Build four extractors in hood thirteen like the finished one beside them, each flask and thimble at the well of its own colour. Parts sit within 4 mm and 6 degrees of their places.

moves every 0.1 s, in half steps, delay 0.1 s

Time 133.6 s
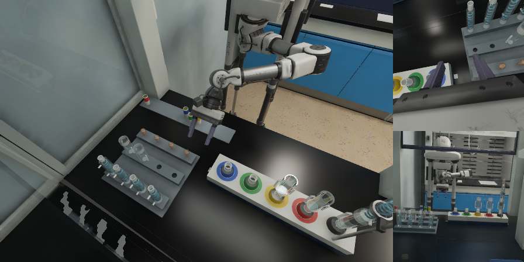C554 R489659356464571440414500551062e596615408

R393526531
R393526531
R393528531
R393528529
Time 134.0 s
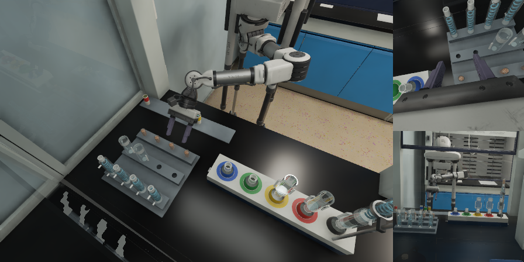C554 R467664363465572440414500551062e575617401

R393532527
R393532523
R399532519
R412532514
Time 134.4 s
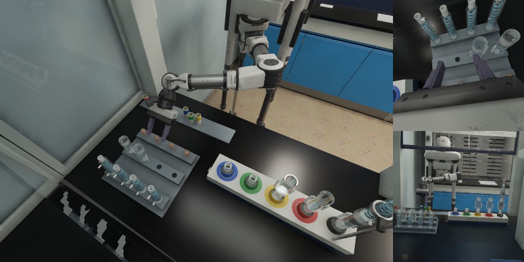C554 R445671368465572440414501551062e554621400

R438526508
R462518501
R484508500
hold
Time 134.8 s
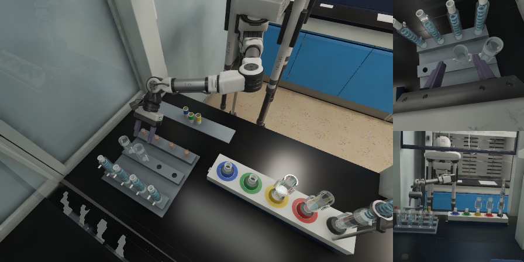C554 R434676369465572440414501551062e544625401

R500500500
hold
R500502498
R498506494
R494512488
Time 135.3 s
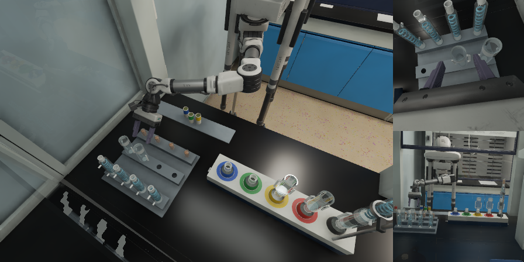C554 R433677369465572440414501551062e544625401

R489522480e488508502
R485532474
R483534474
R485530476
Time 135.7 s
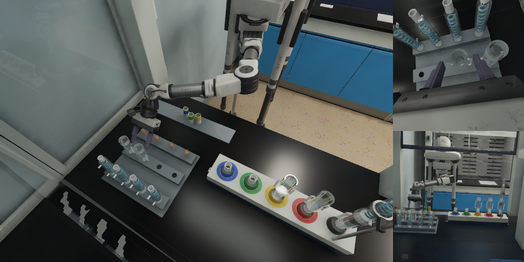C554 R430682364465572440414501551062e541628401

R489522480
R490516486
R496510492
hold
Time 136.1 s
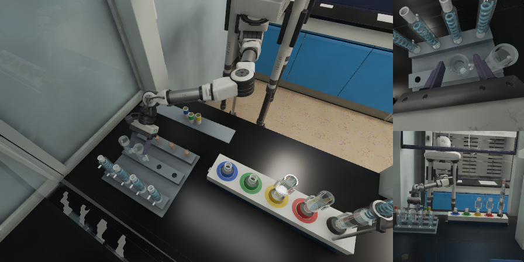C554 R428686361465572440414501551062e539631402

hold
R500498500500500500475
hold
hold
hold
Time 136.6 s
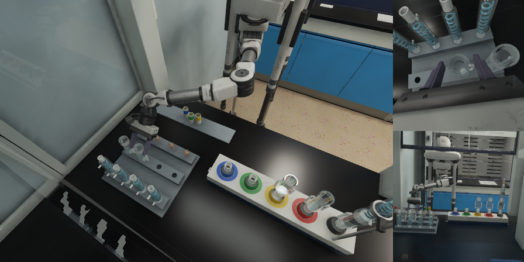C554 R429686361465572440414501551062e539631402

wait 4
R500500500500500500494
hold
hold
R500488500
R500472500
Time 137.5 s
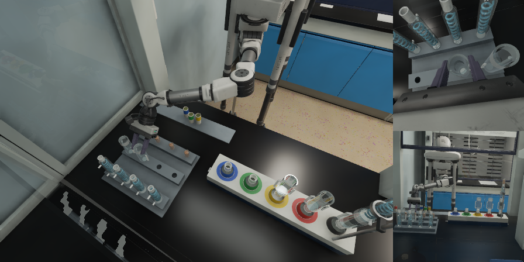C554 R429686361465572440414501551041e539630402

R500448500
R504432500
R520426493
R542430483
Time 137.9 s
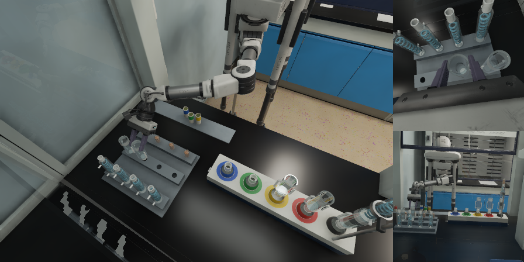C554 R430673360465572440414501551041e541624402

R571440474
R589448466
R601458463
R605466463e600476501
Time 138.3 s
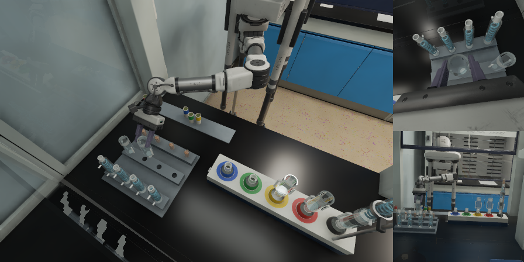C554 R444663355465572440414501551041e557618400

R607470463e602478507
R607472463500500500500e600486511
R607474463e598492515
R607476465e595490521
